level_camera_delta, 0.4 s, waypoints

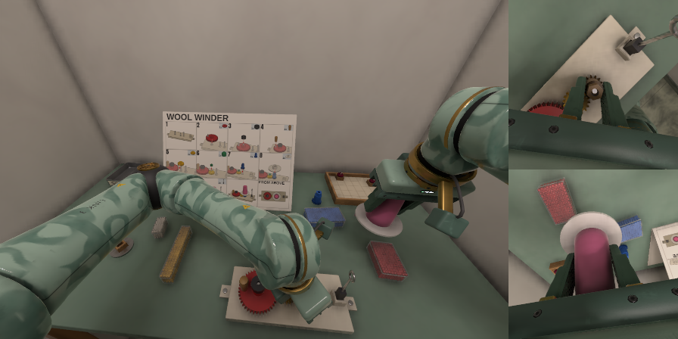R 259 272 254, 5 94 33, -99 1 14, 44. L 97 403 156, 31 94 14, 45 -1 -89, 21. Base. Head 20 35. Camera 451, 0 58 81, 100 0 0

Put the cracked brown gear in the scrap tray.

R500499499500500500490 L500475500499500500490 B500500499 E499500
